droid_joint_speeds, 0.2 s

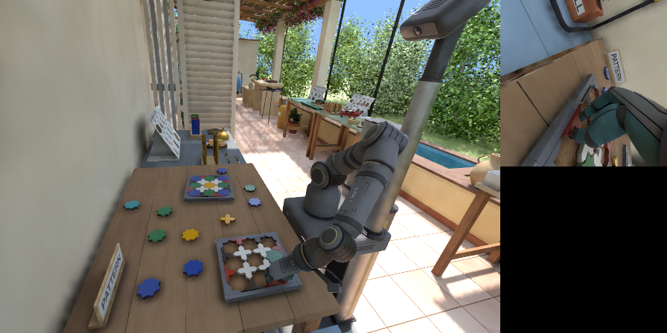R joints -103 38 -50 110 -21 46 68, 353 269 26, -1 -41 -91, 100 -3 0, 6, tips 13 26 105, 13 51 106, 5 37 56. Torso joints 526. Base. Camera 555 651 561, -25 -87 -43, -97 25 7

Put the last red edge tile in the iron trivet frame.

[0.00, 0.00, 0.00, 0.00, 0.00, 0.00, 0.00, 1.00, 0.000, 0.000, 0.000, -0.006, 0.005, 0.001, 0.000, 0.000, 0.000, 0.000, 0.000, 0.000, 0.00]
